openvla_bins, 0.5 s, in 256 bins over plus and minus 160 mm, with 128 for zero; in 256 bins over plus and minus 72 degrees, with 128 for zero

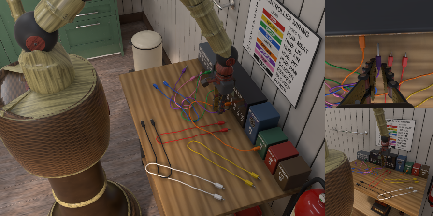R 243 3 1429, 2 70 71, 30 67 -68, 12. Base. Camera 1088, -3 -70 -71

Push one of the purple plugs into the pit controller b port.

132 128 131 128 128 128 0 128 128 128
